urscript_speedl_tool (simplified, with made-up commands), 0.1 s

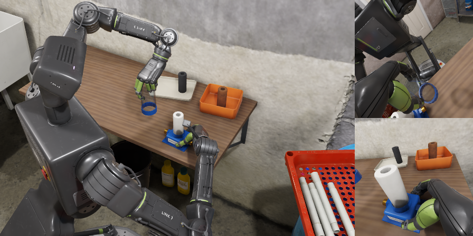R 18 1035 1039, -60 69 40, 54 -2 84, 63, tips 15 4 126, 24 83 126, 5 82 125, -10 43 56, -22 42 51. L -120 870 1121, -1 100 0, 68 0 73, 50, tips 15 -15 124, 24 -80 125, 6 -80 125, -10 -42 56, -22 -41 51. Base. Camera 1063, -1 67 74, 100 1 0

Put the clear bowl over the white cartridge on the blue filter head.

right: speedl(in_tool([0.000, 0.000, 0.000, 0.00, 0.00, 0.00]), a=5)
right: rq_move(127)
right: set_thumb([0.000, 0.000, 0.000])
right: set_index([0.000, 0.000, 0.000])
right: set_middle([0.000, 0.000, 0.000])
right: set_ring([0.000, 0.000, 0.000])
right: set_little([0.000, 0.000, 0.000])
left: speedl(in_tool([-0.120, -0.004, -0.103, 0.02, -0.01, -1.73]), a=5)
left: rq_move(163)
left: set_thumb([0.000, 0.000, 0.000])
left: set_index([0.000, 0.000, 0.000])
left: set_middle([0.000, 0.000, 0.000])
left: set_ring([0.000, 0.000, 0.000])
left: set_little([0.000, 0.000, 0.000])
set_base([0.000, 0.000, 0.00])
